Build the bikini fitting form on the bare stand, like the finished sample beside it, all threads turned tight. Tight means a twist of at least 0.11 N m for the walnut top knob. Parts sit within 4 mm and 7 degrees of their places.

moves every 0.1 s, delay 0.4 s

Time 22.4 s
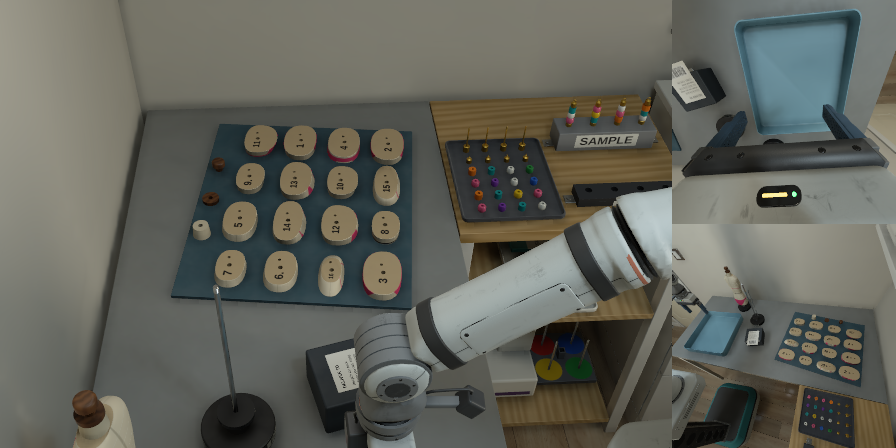C545 R511722363500600500511500401110e591618369

hold
B497500500
B490500500
B480500500
B469500500
B460500499
B453500499
B448500499
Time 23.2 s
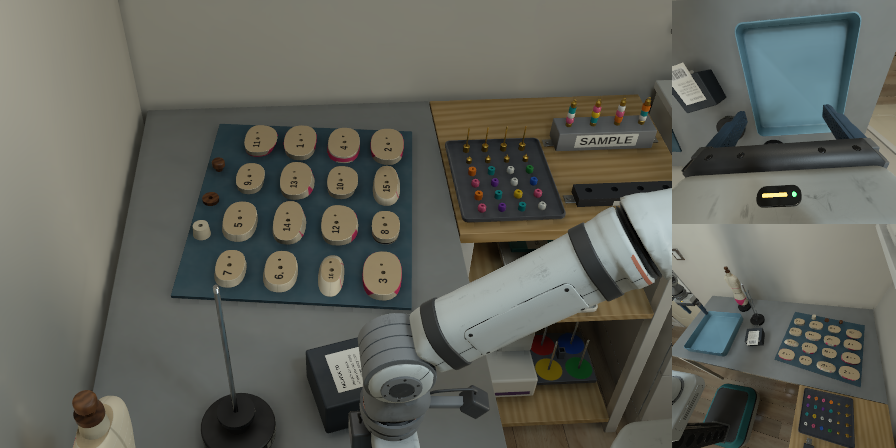C545 R513722363500600500511500401110e593618369

B445500499
B444500499
B445500498
B448500498
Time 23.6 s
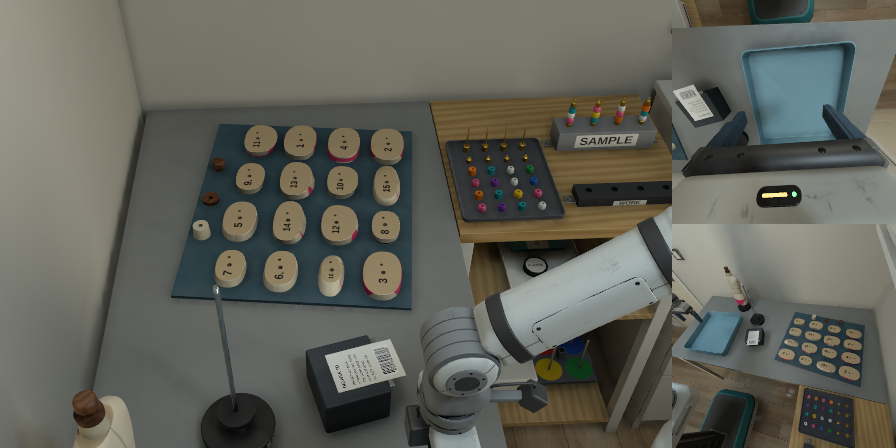C545 R530722365500600500511500401110e608618371

B454500498
B462500498
B472500498
B482500498
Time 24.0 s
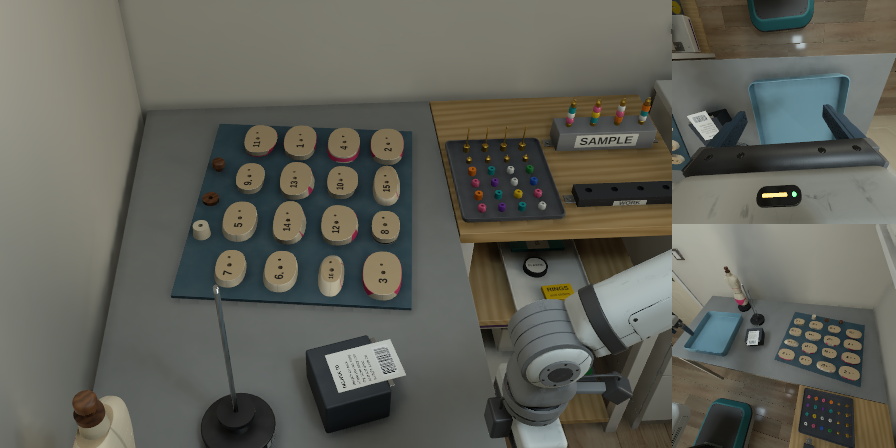C545 R553722367500600500511500401110e631618373

B492500497
B498500493
B500500484
B500500473
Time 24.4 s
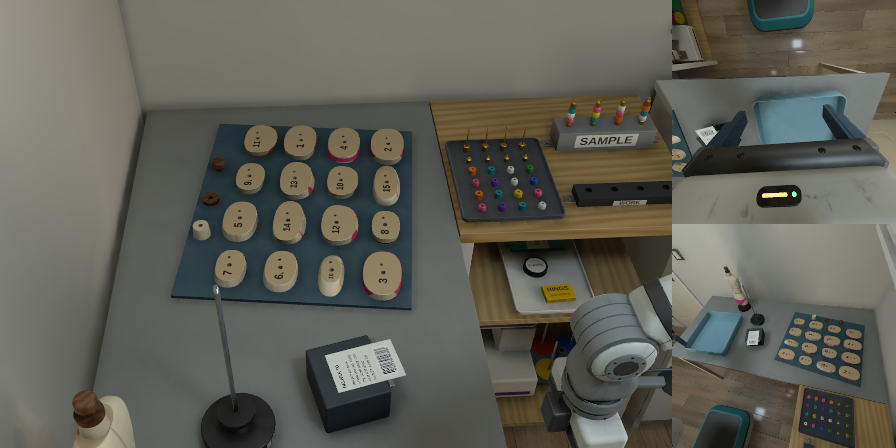C545 R567722369500600500511500401110e646618375

R501499501 B500500460
B501500448
B501500435
R500500501 B501499424
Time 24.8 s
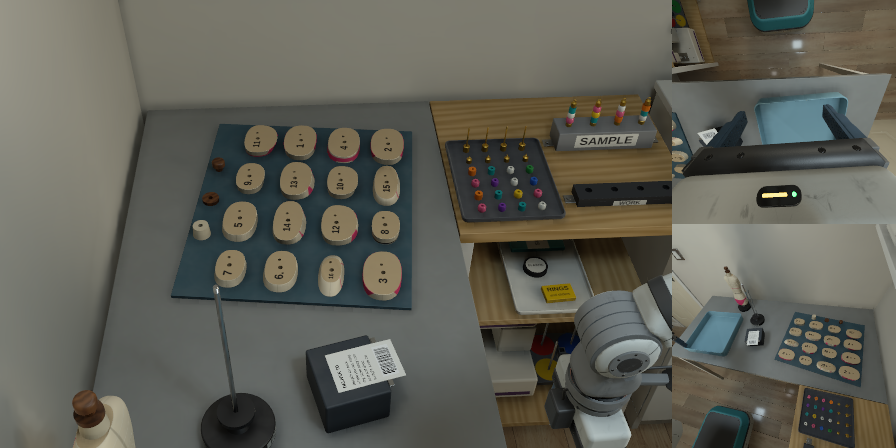C545 R568722371500600500509500400110e649618376

B500499414
B499498405
B499497396
R501500500 B501495388
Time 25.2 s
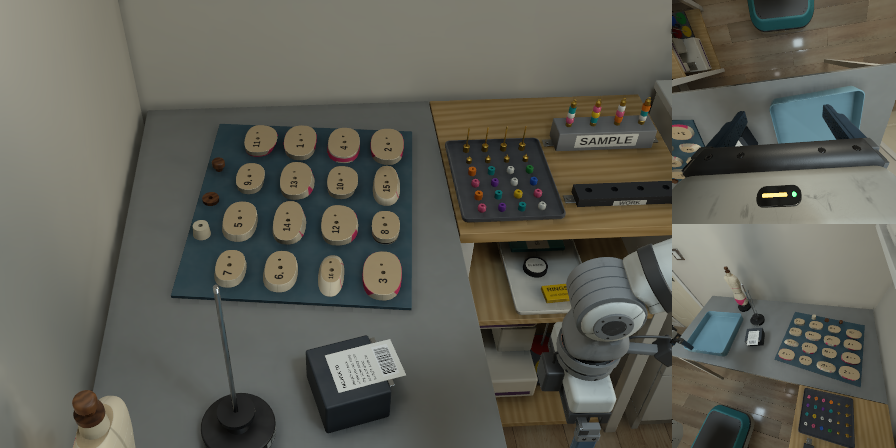C545 R567722383500600500499500400110e648618379

R500501502500501500500 B501494381
B499496379
B499494379
B501489387
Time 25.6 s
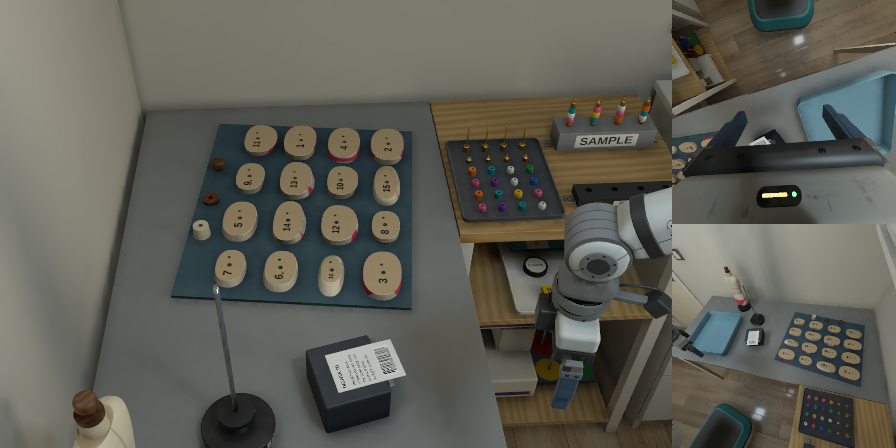C545 R571722406500600500480500402110e649618386

B500489386
B499490384
B503485394
B503484405
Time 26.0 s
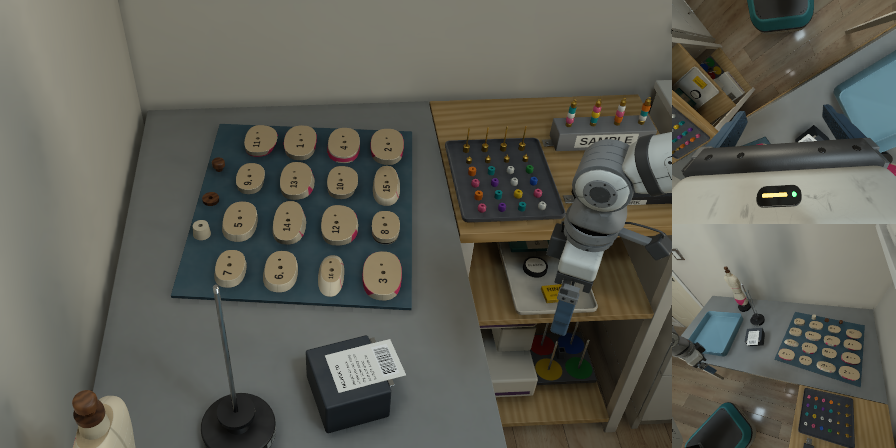C545 R581722434500600501456500410110e652618396

B500488411
B501484420
R500500502 B502481434
B500483441
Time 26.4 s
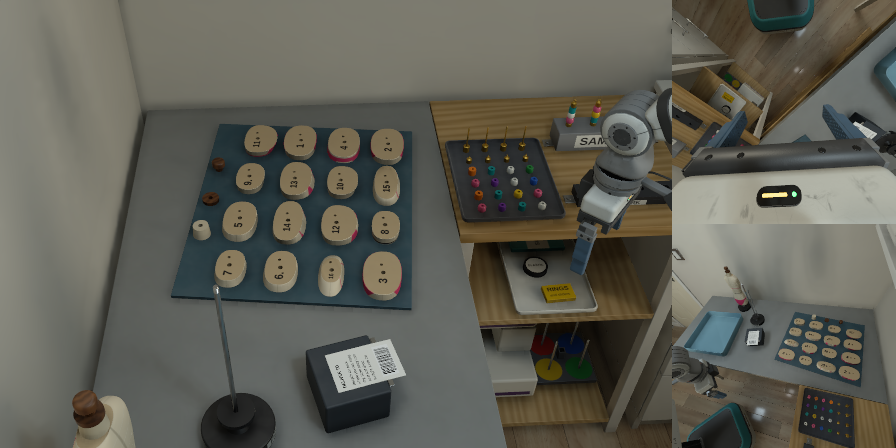C545 R597722460500600500435500424110e656618405

B500482448
R499499498500499500500 B501479464
B500479475
hold
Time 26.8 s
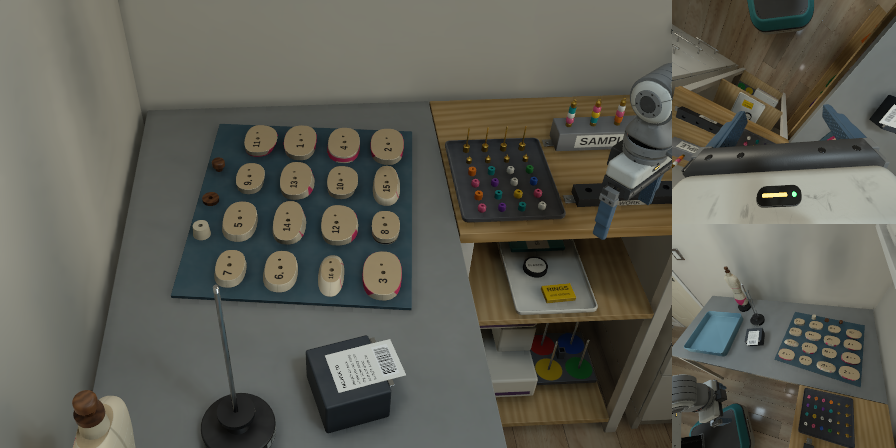C545 R611722475500600500423500437110e660618410

hold
hold
R500500500
hold
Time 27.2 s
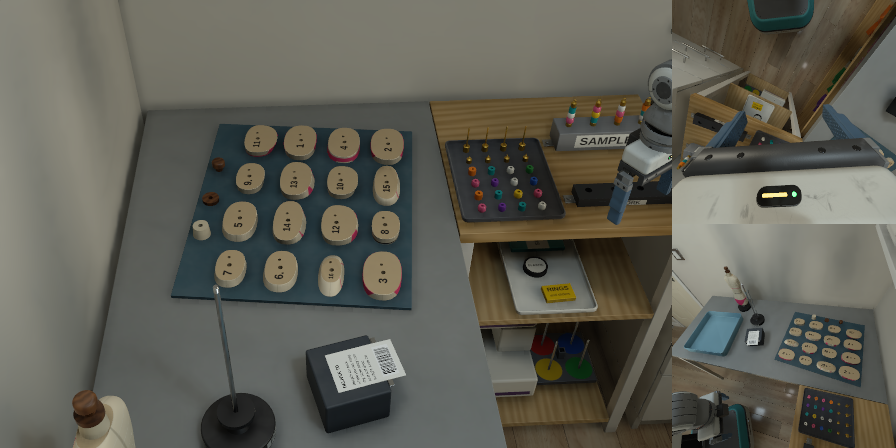C545 R618722480500600500419500442110e663618413

hold
hold
hold
R505500493 B500500500
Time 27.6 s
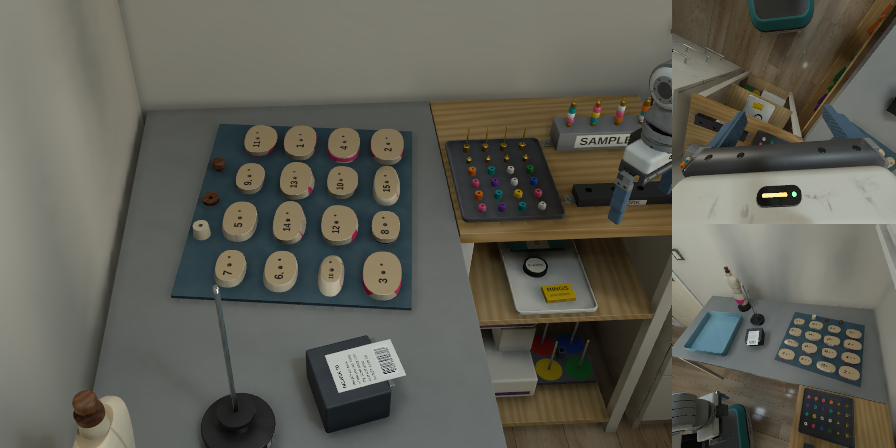C545 R618722480500600500418500442110e663618413

R510500486
R513499480
R514499477
R512499481
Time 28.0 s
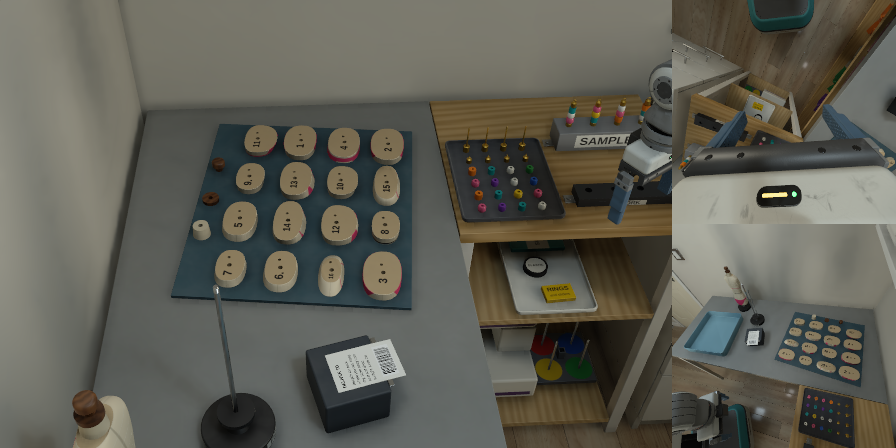C545 R618722480500600500418500442110e663618413

R508500488
R504500494
hold
hold
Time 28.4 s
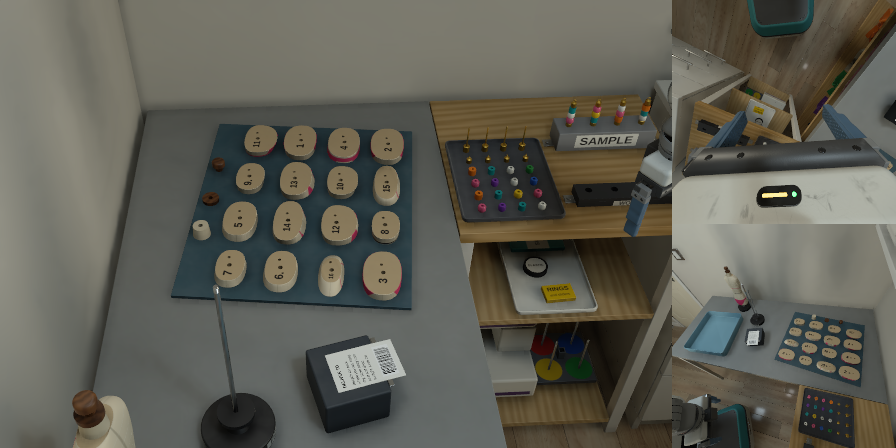C545 R623722472500600500418500442110e667616407

hold
hold
B504500500
B511500500
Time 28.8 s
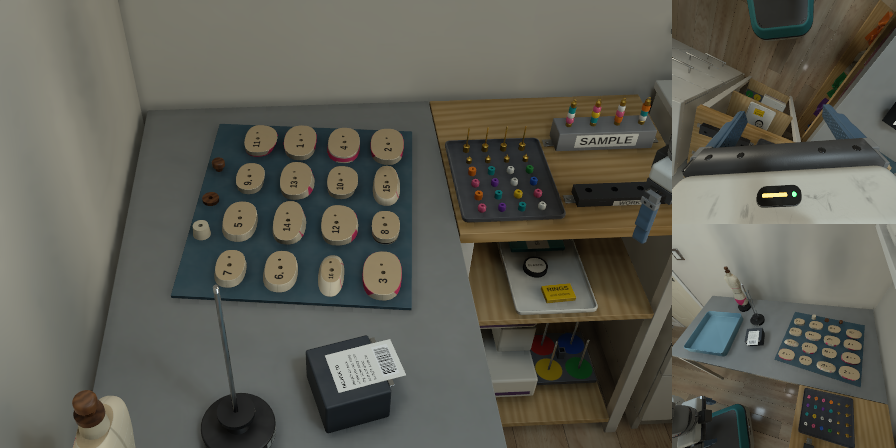C545 R625722470500600500418500442110e669615404

B519500500
B526500502
B533501503
B540501505
B545501504
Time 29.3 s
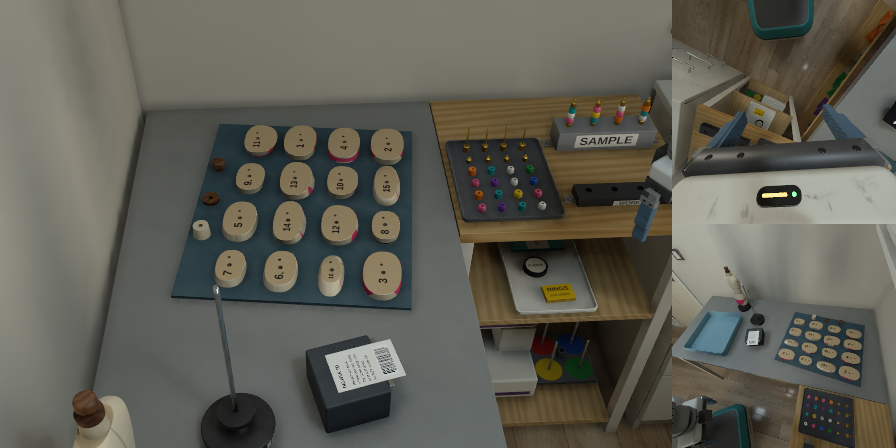C545 R625721471500600500418500443110e668615405

B549502504
B552502504
B553502504
B553502504
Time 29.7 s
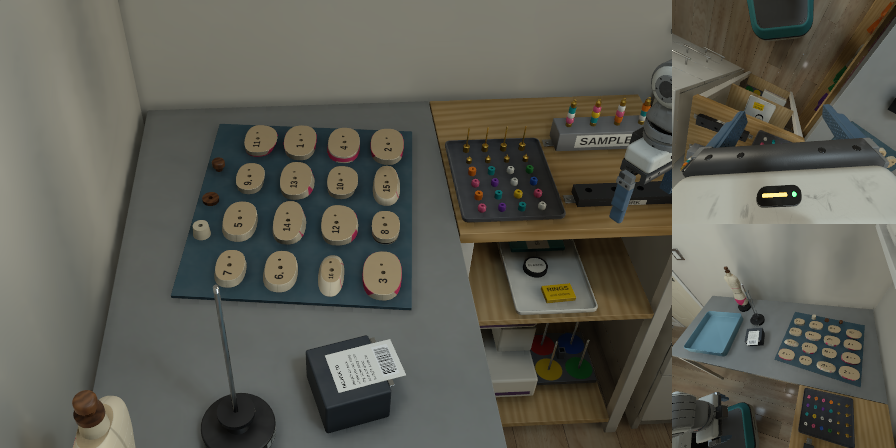C545 R618722482500600500418500443110e661615416

B552502504
B549502504
B545502503
B540503502
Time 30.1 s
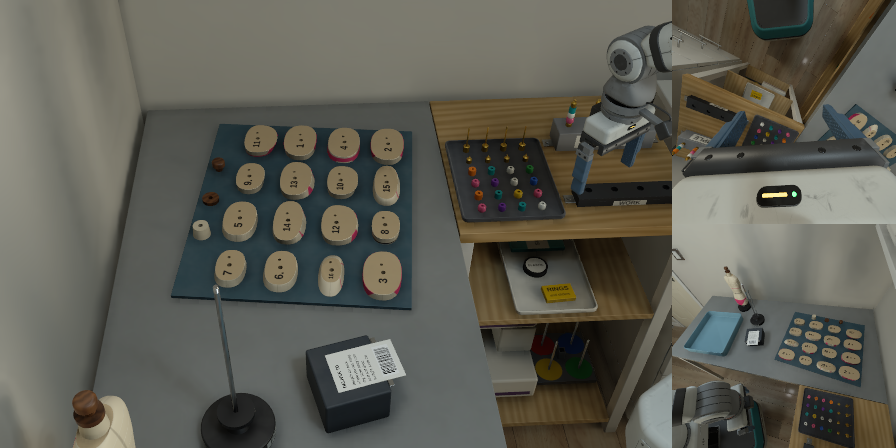C545 R606722500500600500418500443110e649615433

B533503500
B526503498
B519503496
B511503495
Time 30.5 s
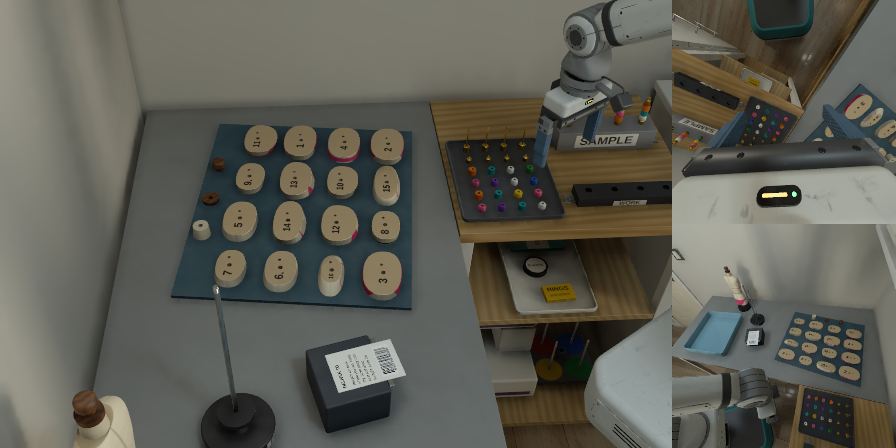C545 R593722516500600500418500443110e637615449

B504503497
B504503504
B508503515
B513503530
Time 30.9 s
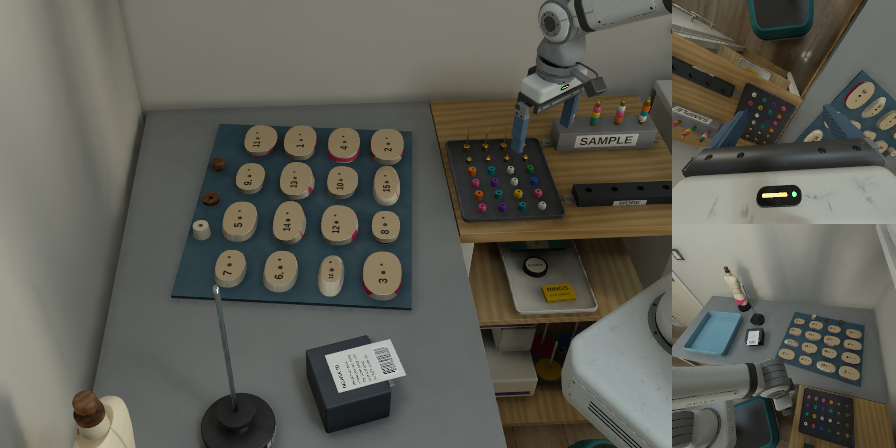C545 R586722525500600500419500442110e630615459

B518503543
R500500499 B523504555
R499500499 B528505564
B532505568
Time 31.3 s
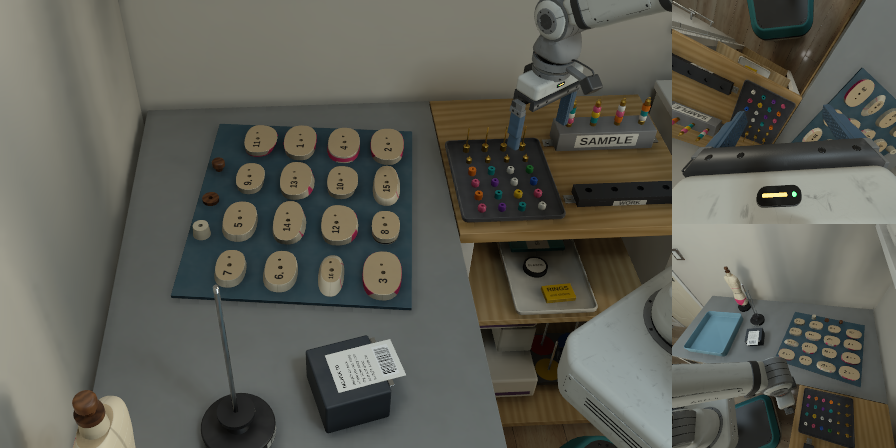C545 R584722526500600500419500441110e629615460

B534504575
B538506582
B540507588
B541506593
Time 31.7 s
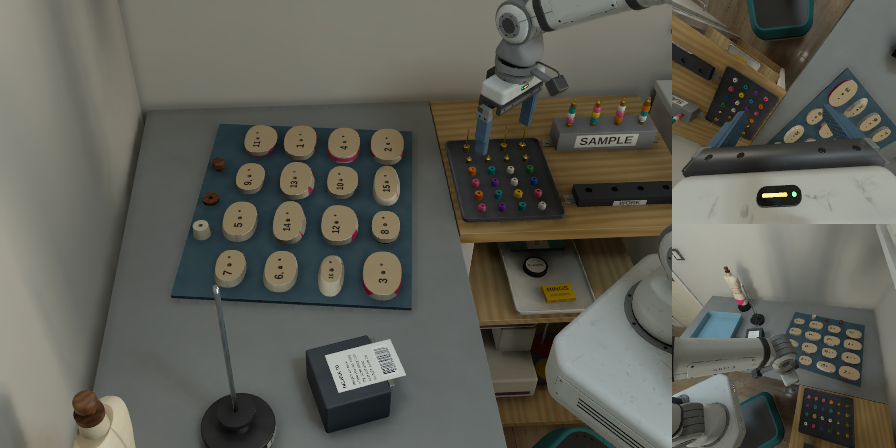C545 R567722523500600500427500431110e620615464

R502499500 B542508597
B544511594
B541509591
B538508587
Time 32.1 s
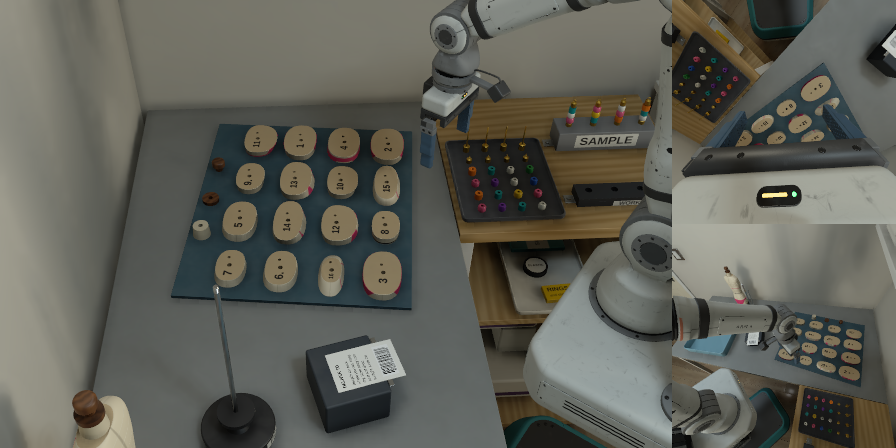C545 R540722516500600500443500418110e604615469

B538513575
B534514573
B530512571
B529517557
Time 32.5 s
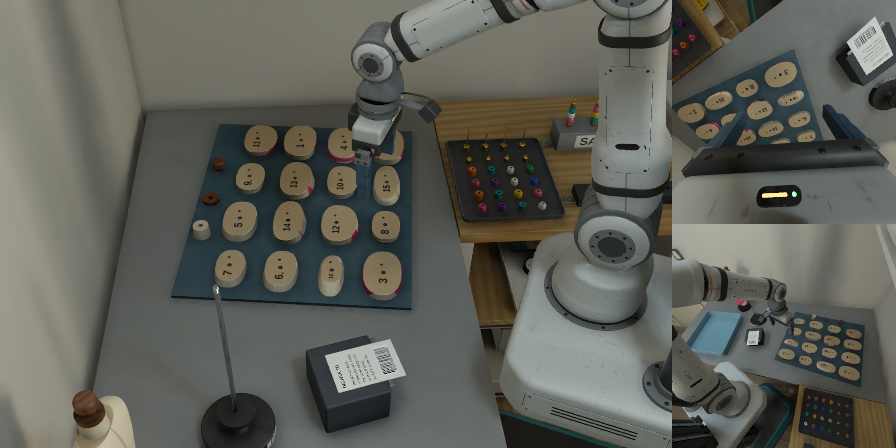C545 R511722498501600500467500406110e586615470

B524518548
R499501499 B518517541
B514519531
B510521518
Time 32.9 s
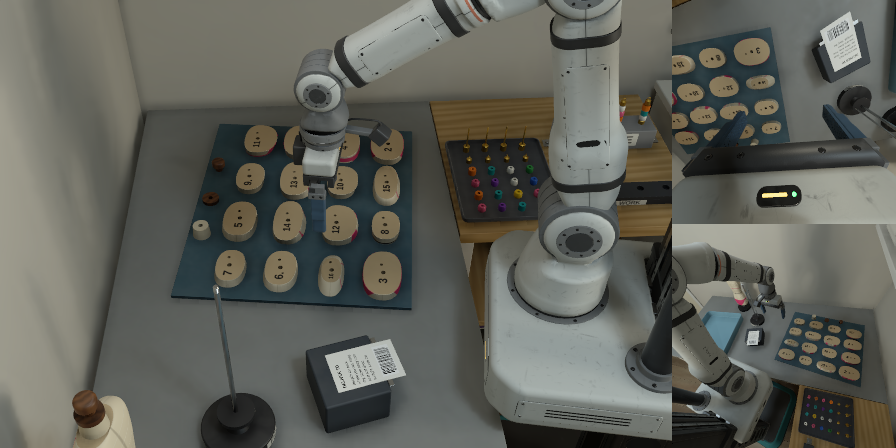C545 R491721480500600500488500401110e569615468

B505521510
R501500502
R502499502
hold
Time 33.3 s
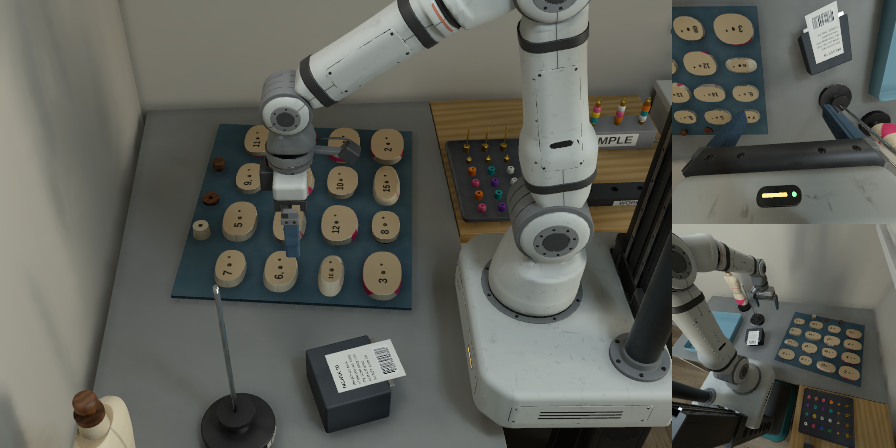C545 R480721467500600500502500400110e558615465

hold
hold
hold
hold
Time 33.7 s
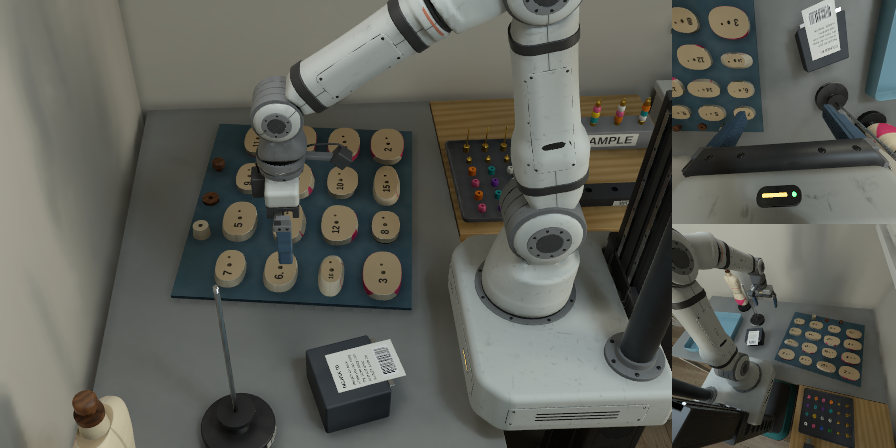C545 R477722464500600500504500400110e557615465

hold
R500504512500504501471 B500500500
R499509525500509502500
R498515543500515503500
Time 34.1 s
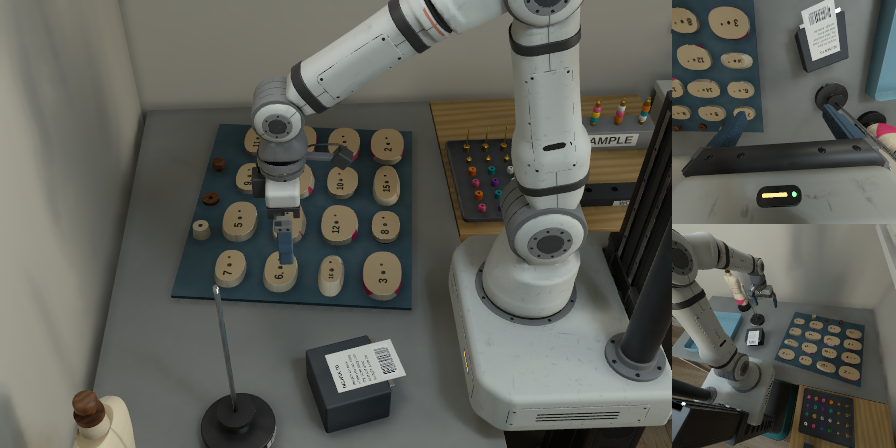C545 R478722464500600500504500400110e557615465

R497518556501519504500
R497521564501522504500
R498522566502523505500
R498522568502523505500
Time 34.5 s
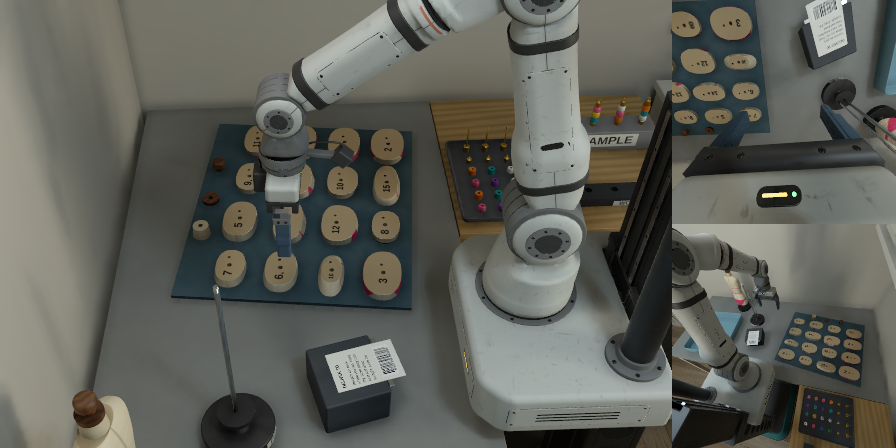C545 R477724471498600500496500400099e556615466

R498521568503524505500
R498521569503524504500
R498520569504524504500
R498520569504524504500
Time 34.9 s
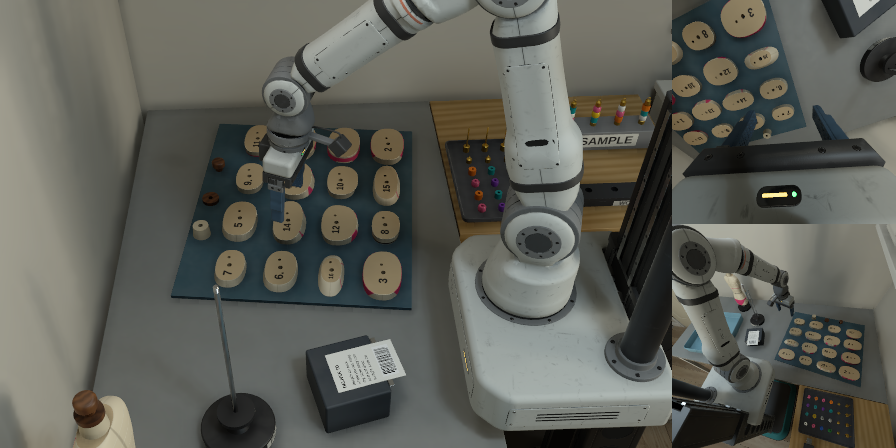C545 R476733496492600502466500406081e551617472

R499519569504524504500
R499519570505524503500
R500518570505524503500
R500518570505524503500
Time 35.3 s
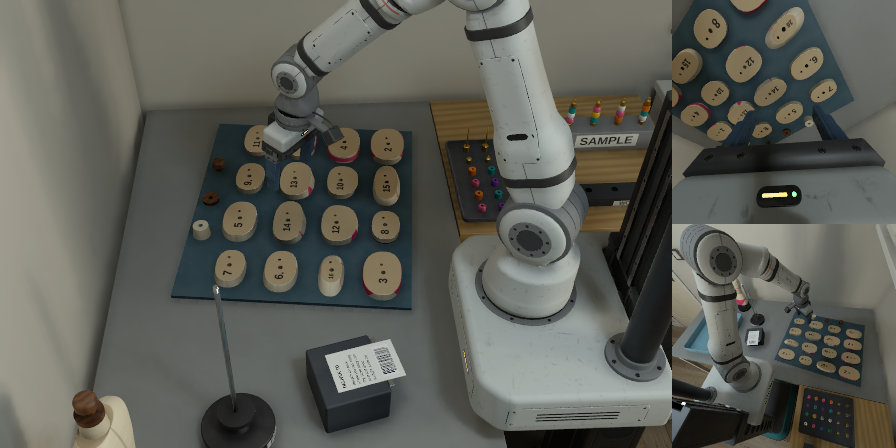C545 R475741524489599509437500423081e543621483

R500518570505524502500
R500517570506524502500
R500517570506524502500
R501516569506524501500
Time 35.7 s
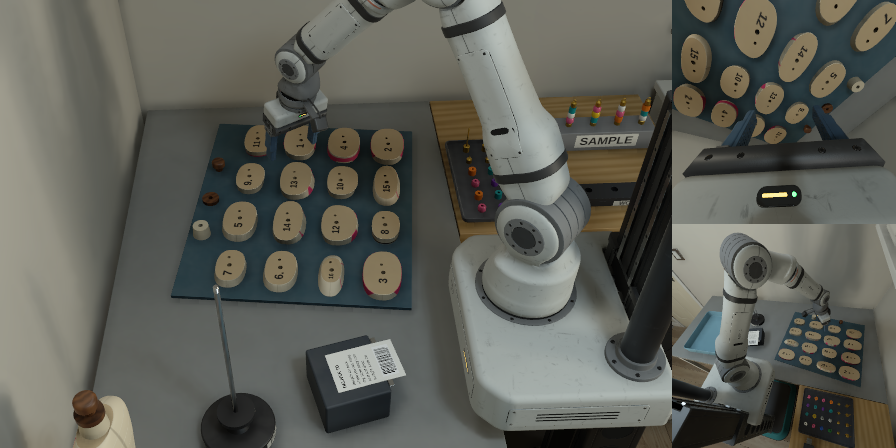C545 R475749552489598518415500448081e535627497

R502517566505523500500
R501520555505520500500
R501523542504515500500
R501522524503508500500
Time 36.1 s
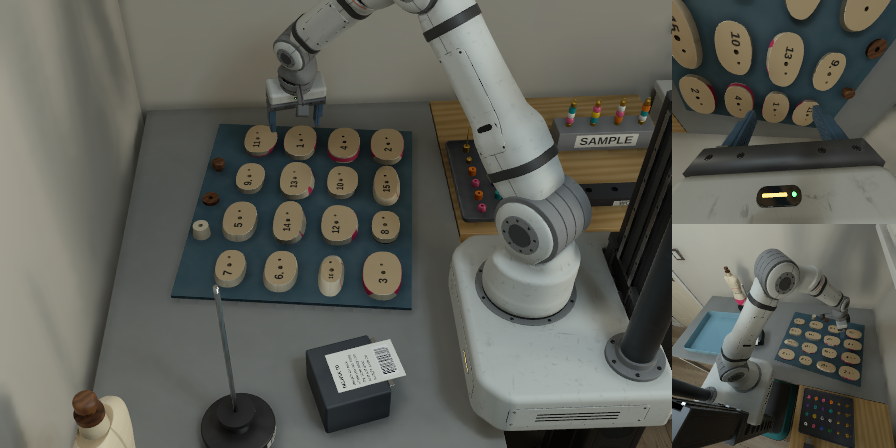C545 R475756580494596528402500479081e528638512

R500518511502504500500
R500510503
hold
hold
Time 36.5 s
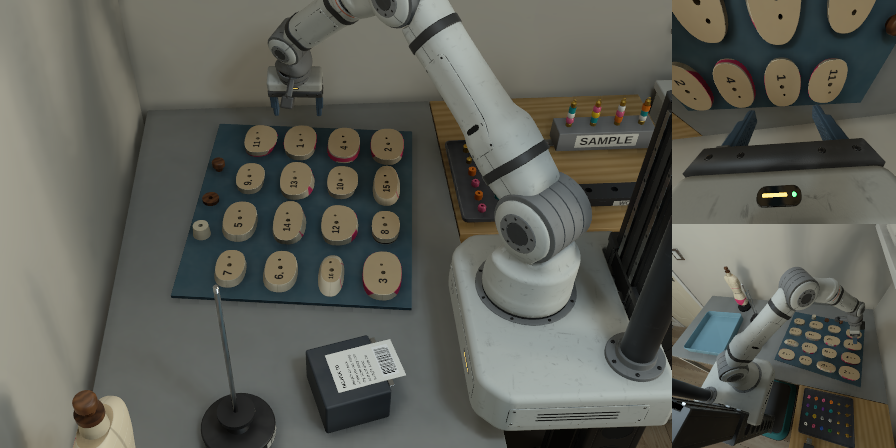C545 R476764601502594533400500505081e523652524

hold
R500509499500500500497
R500520499500500500497
R501529498
R501530499
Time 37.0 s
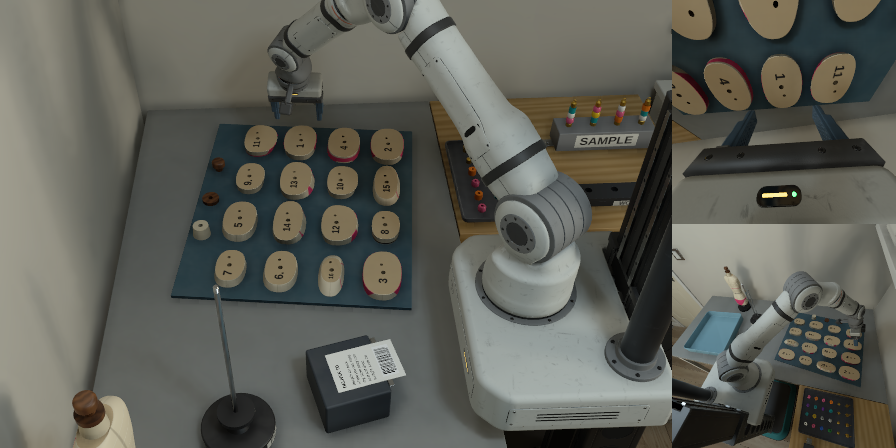C545 R476768603503594534400500507081e522656527

R501527499
R501522500
R501518499
R501515499
